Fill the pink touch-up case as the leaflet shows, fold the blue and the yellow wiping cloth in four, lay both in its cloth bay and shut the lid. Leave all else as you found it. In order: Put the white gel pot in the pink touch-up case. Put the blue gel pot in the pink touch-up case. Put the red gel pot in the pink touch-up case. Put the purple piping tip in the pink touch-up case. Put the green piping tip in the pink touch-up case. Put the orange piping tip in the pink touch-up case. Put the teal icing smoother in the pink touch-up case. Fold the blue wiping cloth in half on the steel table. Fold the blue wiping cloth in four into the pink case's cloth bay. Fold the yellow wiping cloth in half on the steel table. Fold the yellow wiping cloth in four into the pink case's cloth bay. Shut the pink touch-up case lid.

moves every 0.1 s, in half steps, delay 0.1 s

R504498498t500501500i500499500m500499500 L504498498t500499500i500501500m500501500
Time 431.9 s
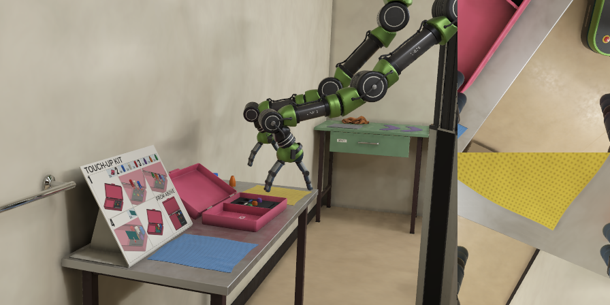C510 R543617853500600500402500482126t500425646i512574647m488574647e607534836 L552610708500600500598500518126t500575645i512426647m488426647e616524712

R506502500504522514500t500509500i500491500m500491500 L520516478496478506500t500491500i500509500m500509500
R510510500508554534500t500512500i500488500m500488500 L547542448488442516500t500488500i500512500m500512500
R522514502508586540500t500511500i500489500m500489500 L581556419484410522500t500489500i500511500m500511500
R536510502506606534500t500510499i500490499m500490499 L607550401482390524500t500489500i500511500m500511500
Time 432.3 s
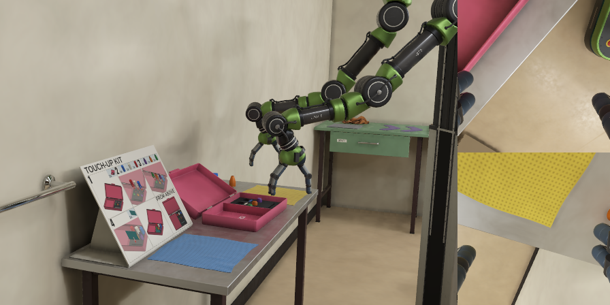C510 R543619853488599504401488502108t500437646i512562647m488562647e615540836 L556615703495600495592506539109t500564646i512438647m488438647e626533710

R550502503498616524500t500511500i500489500m500489500 L625530395486380520500t500489500i500511500m500511500
R564498503492620518500t500511500i500489500m500489500 L633512397492376514500t500489500i500511500m500511500
R576490505488622514500t500501500i500499500m500499500 L635494401498374508500t500497500i500499500m500499500
R590482505484622510500t500508500i500494500m500494500 L639480407506374504500t500492500i500506500m500506500
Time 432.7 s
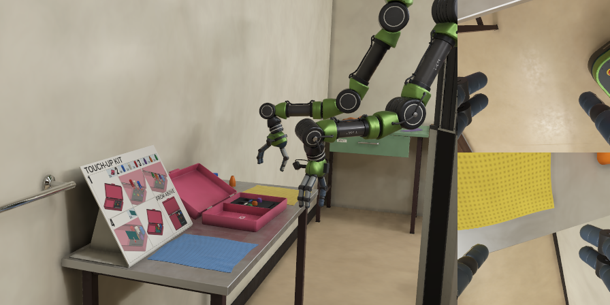C510 R551619854481597512423478560086t500447646i512551647m488551647e631547836 L576618686493599484549517586087t500552646i512448647m488448647e652547707

R604468505480622504500t500503500i500496500m500496500 L641470411512376502500t500497500i500504500m500504500
R616458507478622500500t500504500 L645464413514378502500t500496500i500504500m500504500
R622450511476622496500t500506500i500496500m500496500 L647460416516382502500t500498500i500501500m500501500
R622448519476622492500t500516499i500488500m500488500 L649458420516384504500t500487499i500509500m500509500
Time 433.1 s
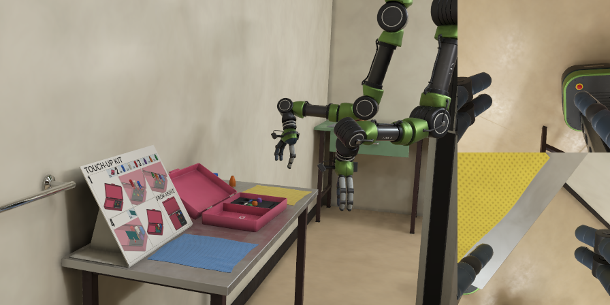C510 R567613855488599512476485596078t500452646i512547647m488547647e650553833 L597613673501599489486511598080t500548646i512451647m488451647e672553709

R618450523476622490500t500504500i500496500m500496500 L649454426516384506500t500499500i500502500m500502500
R610452525474620490500t500495500i500502500m500502500 L651452432514384508500t500494500i500507500m500507500
R586462521478598492500 L623458449512404506500t500506500i500498500m500498500
R554476513486564494500t500495500 L580472471506438504500
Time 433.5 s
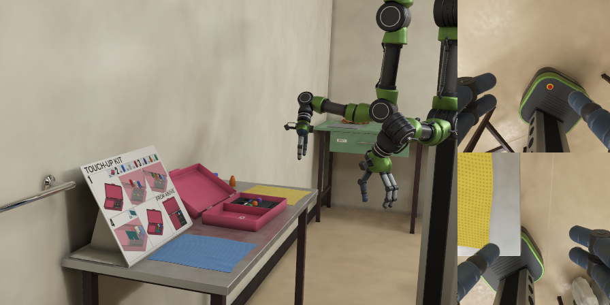C510 R584606859498600503537498593073t500454646i512544647m488544647e665554827 L620606662500600499432501573069t500543646i512457647m488457647e685554718

R526488506 L538486486
L514496496500490500500
hold
hold
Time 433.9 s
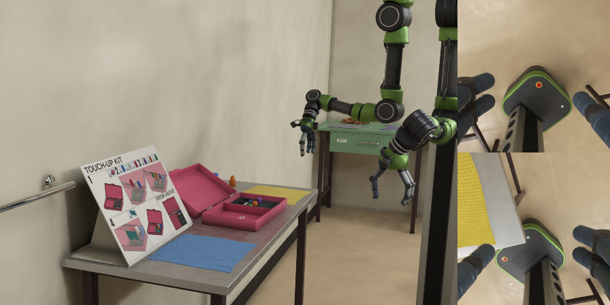C510 R587605860500600500549500587076t500453646i512546647m488546647e667554826 L625605661500600500423500564076t500547646i512454647m488454647e687554721

hold
B502502497
B508507491
B516515482
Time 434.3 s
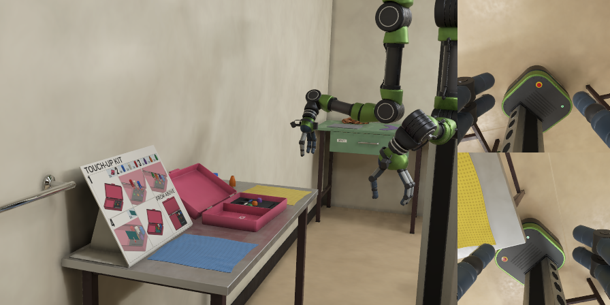C510 R588604860500600500550500586076t500453646i512546647m488546647e666554825 L623604661500600500424500564076t500547646i512454647m488454647e685554720

B524523472
B531529463
B538535456
L496502494 B544539450
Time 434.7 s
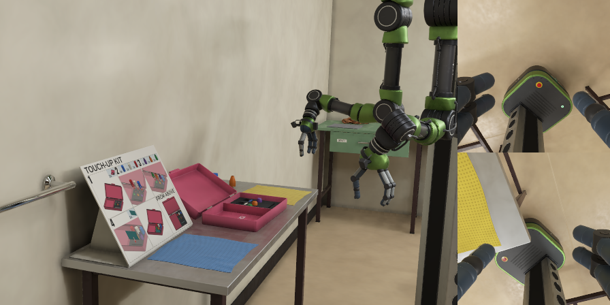C510 R586604856500600500560500580076t500453646i512546647m488546647e661554814 L597605654500600500432500573076t500547646i512454647m488454647e669554707

B548543445
B551544441
B552545440
B552545440
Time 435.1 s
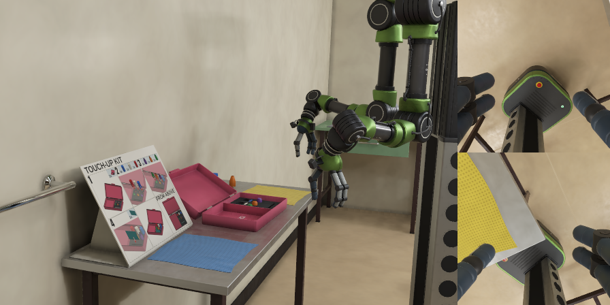C510 R583604852500600500571500570076t500453646i512546647m488546647e650554798 L564605650500600500443500582076t500547646i512454647m488454647e640554691

B550545442
B547542445
B543538450
B538534457
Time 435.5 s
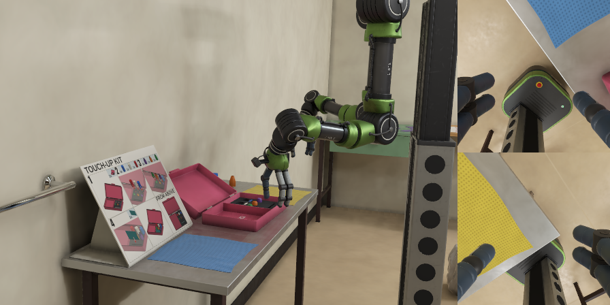C510 R579604848500600501582499558076t500453646i512546647m488546647e637554784 L528605652500600500457500590076t500547646i512454647m488454647e610554681

B531528464
B523522472
B515514482
B507507492
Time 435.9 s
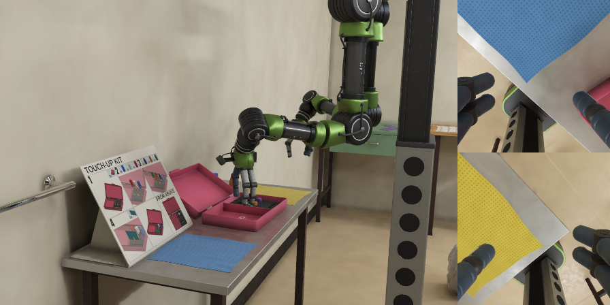C510 R577605847500600500586499551076t500453646i512546647m488546647e629554778 L509605656500600500465500594076t500547646i512454647m488454647e594554677

hold
hold
hold
hold
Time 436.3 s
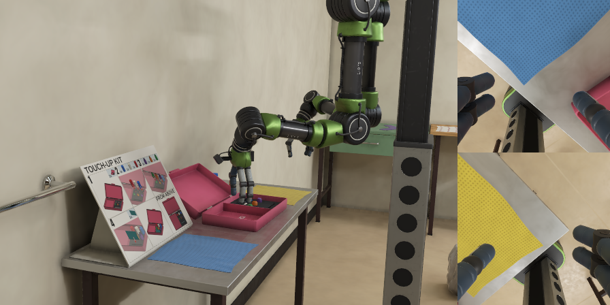C510 R578604847500600500586500550076t500453646i512546647m488546647e629554777 L510604656500600500466500594076t500547646i512454647m488454647e593554677

hold
hold
hold
hold
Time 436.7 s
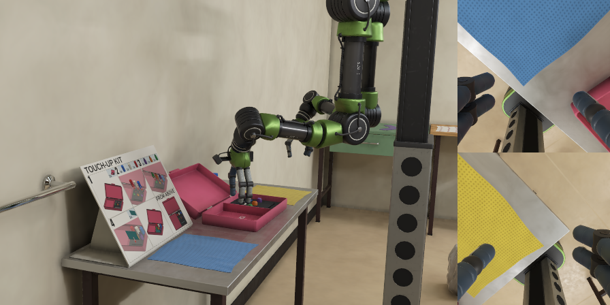C510 R577605847500600500586500550076t500453646i512546647m488546647e629554778 L509605656500600500466500594076t500547646i512454647m488454647e593554677

L504498500
hold
hold
hold
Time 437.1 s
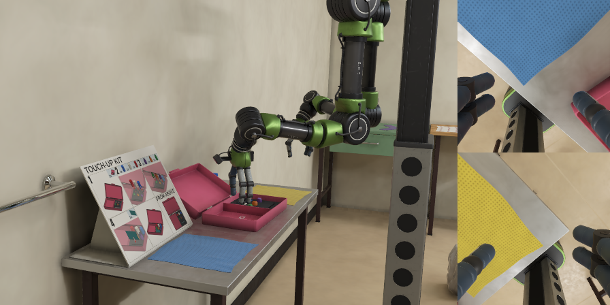C510 R577605847500600500586500550076t500453646i512546647m488546647e629554777 L509605656500600500466500594076t500547646i512454647m488454647e593554677

R462510482490508499500t500502500i500498500m500498500
R425522465478516498500t500510500i500490500m500490500
R391530450471522498500t500511500i500489500m500489500
R379534445467524498500t500502500i500498500m500498500
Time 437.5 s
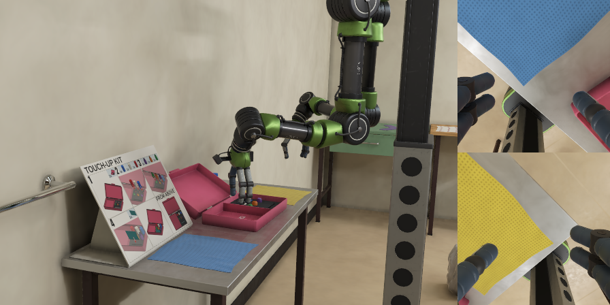C510 R569607843501600492589502545061t500460646i512539647m488539647e627554781 L509605656500600500466500594076t500547646i512454647m488454647e593554677

R374536441465526499500t500512498i500491499m500491499
R372536442465526499500t500503499i500497499m500497499
R371536440465526499500t500513497i500490498m500490498
R371536440465526499500t500498500i500500501m500500501
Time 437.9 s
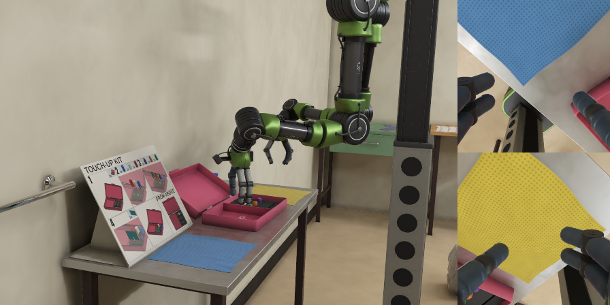C510 R549613833501597474595508532047t500468644i512532646m488532646e621554788 L509605656500600500466500594076t500547646i512454647m488454647e593554677

R371536440465526499500t500497501i500502501m500502501
R371536440465526499500i500503501m500503501
R371536440465526499500
R373536439464528497500
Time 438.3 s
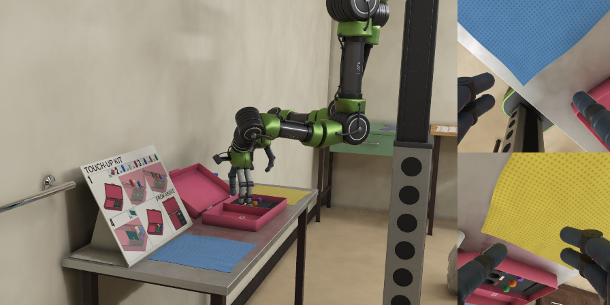C510 R527619822497589455598511515051t500465645i512534647m488534647e611551795 L509605656500600500466500594076t500547646i512454647m488454647e593554677

R372536442465528499500
R375536442465528499500
R380534444467526498500
R387534447469524499500
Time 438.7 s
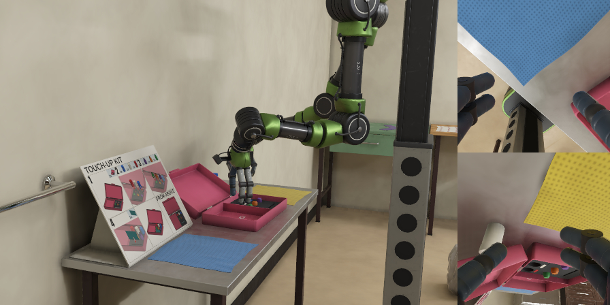C510 R510624814492580441599511501051t500465645i512534647m488534647e596546802 L509605656500600500466500594076t500547646i512454647m488454647e593554677

R410526459477520499500
R444516474
R474506487
hold
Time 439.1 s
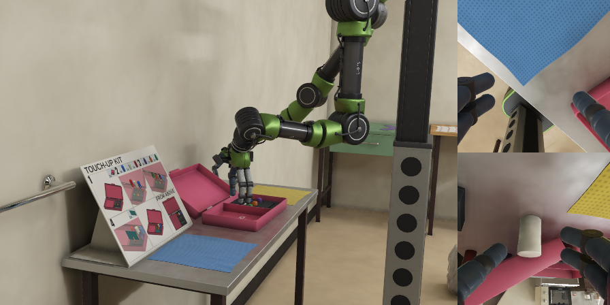C510 R498628809488574434599509492051t500465645i512534647m488534647e583538807 L509605656500600500466500594076t500547646i512454647m488454647e593554677

hold
hold
hold
R498506485
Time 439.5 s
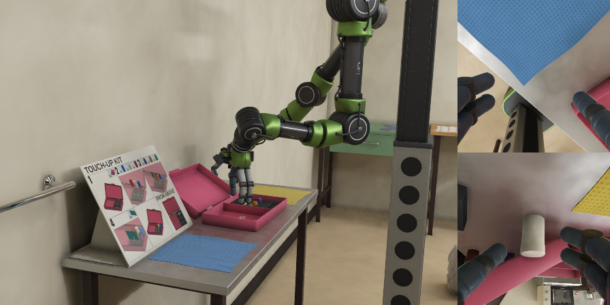C510 R498628808487574434599510492051t500465645i512534647m488534647e583538807 L509605656500600500466500594076t500547646i512454647m488454647e593554677

R495512471497500499500
R493516460
R493516460
R494512465
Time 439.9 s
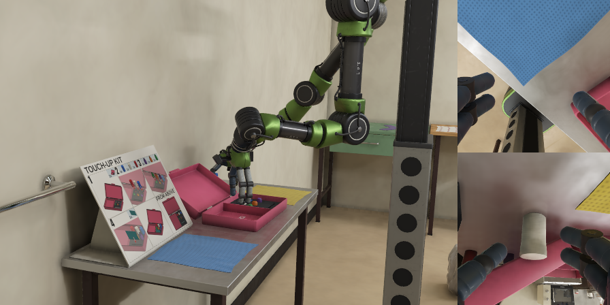C510 R497630804488573433599509492051t500465645i512534647m488534647e580536807 L509605656500600500466500594076t500547646i512454647m488454647e593554677

R495510471
hold
R500502488
hold
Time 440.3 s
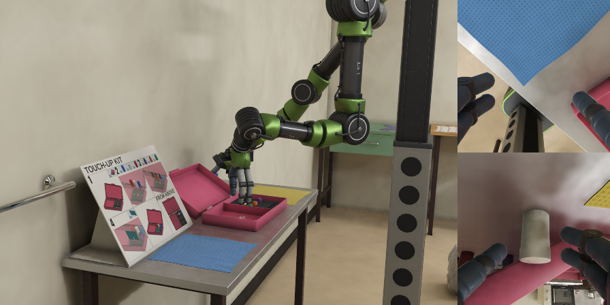C510 R496632800488573433599509492051t500465645i512534647m488534647e578535806 L509605656500600500466500594076t500547646i512454647m488454647e593554677

hold
hold
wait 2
R504496500
R506494499
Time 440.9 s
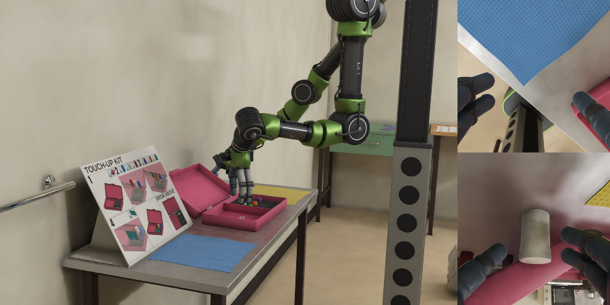C510 R496632800488573433599509492051t500465645i512534647m488534647e578536806 L509605656500600500466500594076t500547646i512454647m488454647e593554677

hold
hold
hold
hold
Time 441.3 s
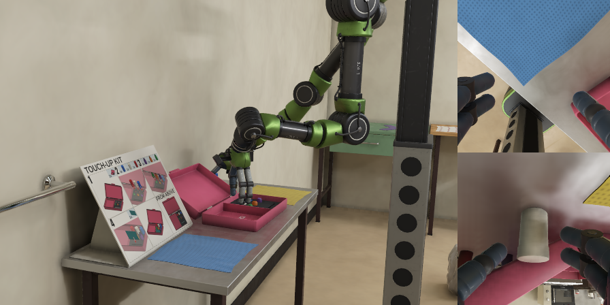C510 R496631800488573433599509492051t500465645i512534647m488534647e580537805 L509605656500600500466500594076t500547646i512454647m488454647e593554677

hold
Rt500505500i500495500m500495500
hold
Rt500505500i500495500m500495500
Rt500505500i500495500m500495500
Rt500505500i500494500m500494500
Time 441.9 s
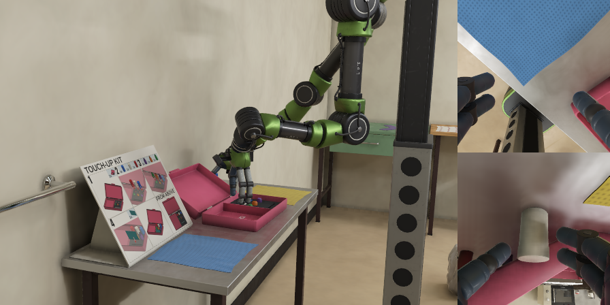C510 R496631800488573433599509492042t500470645i512529647m488529647e580537805 L509605656500600500466500594076t500547646i512454647m488454647e593554677

Rt500505500i500494500m500494500
Rt500505500i500494500m500494500
Rt500505500i500494500m500494500
Rt500505500i500494500m500494500
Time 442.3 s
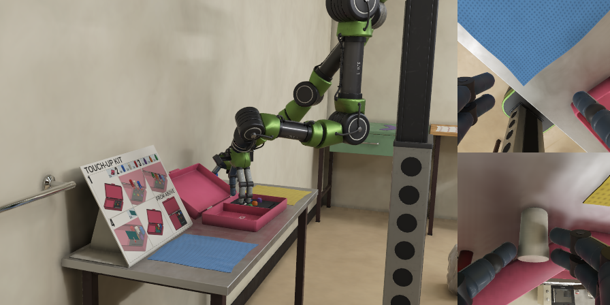C510 R496631800488573433599509492029t500476645i512522647m488522647e580537805 L509605656500600500466500594076t500547646i512454647m488454647e593554677

Rt500500499i500494500m500499500
Rt500499500i500494500
Ri500494500
Ri500494500
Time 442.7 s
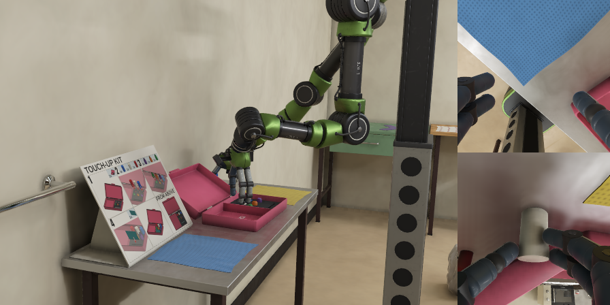C510 R496631800488573433599509492025t500476645i512515647m488521647e580537805 L509605656500600500466500594076t500547646i512454647m488454647e593554677

Rt500501499i500499499m500498499
Rt500506498i500496498m500495498
R502498499t500511497i500494497m500492498
Rt500512496i500492497m500490497
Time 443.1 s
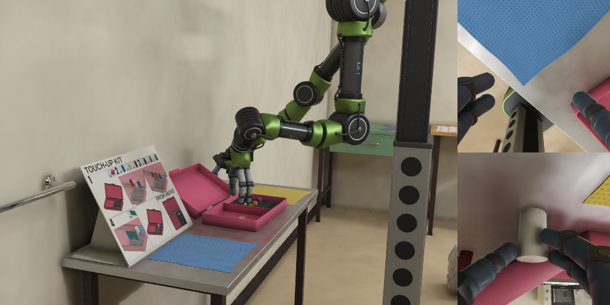C510 R496631800488573433599509492022t500477645i512513647m488520646e580537805 L509605656500600500466500594076t500547646i512454647m488454647e593554677

hold
Ri500491497m500490497
R502496499
R506488510
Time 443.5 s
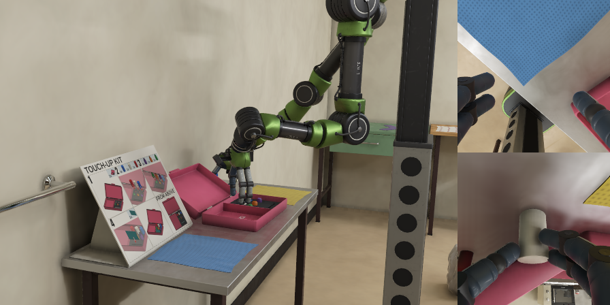C510 R496631800488573433599509492021t500479644i512513647m488520647e580537805 L509605656500600500466500594076t500547646i512454647m488454647e593554677

R510476533
R516458544
R525438539500498500500
R531422505500494500500i500493497m500489496
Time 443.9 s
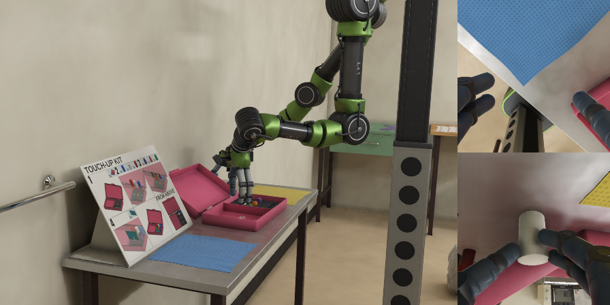C510 R497628804488573433599509492020t500479644i512512646m488520647e585540805 L509605656500600500466500594076t500547646i512454647m488454647e593554677

R534412462500492500500
R534410423500490500500t500511497i500492497m500487496
R536412397500488500500
R538426384500486500500
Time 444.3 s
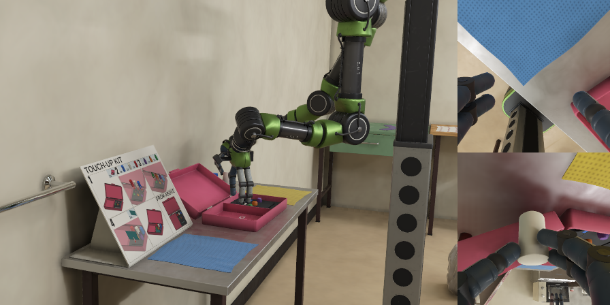C510 R502615799490574433599509496019t500479644i512511646m488520647e598548795 L509605656500600500466500594076t500547646i512454647m488454647e593554677

R539448374500486500500
R540474369500486500500t500510497i500498499m500486495
R541500366500488500500
R539526374498488501500
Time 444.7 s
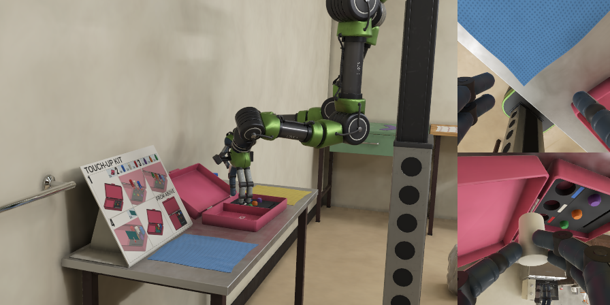C510 R508608780495575434600509503016t500480644i512507645m488520647e608552787 L509605656500600500466500594076t500547646i512454647m488454647e593554677

R534550391498490501500
R527568418498492501500
R517580449
R510570473
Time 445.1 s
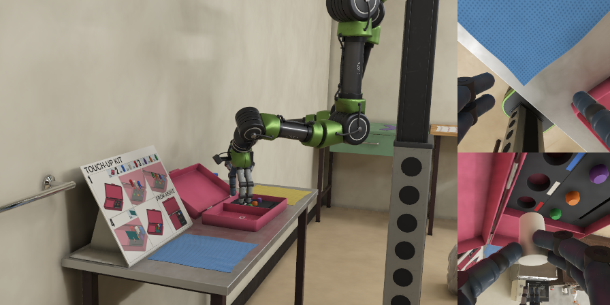C510 R513615764499574433599509508016t500480644i512508645m488520647e612553783 L509605656500600500466500594076t500547646i512454647m488454647e593554677

R506548490
hold
hold
Ri500499500m500485494
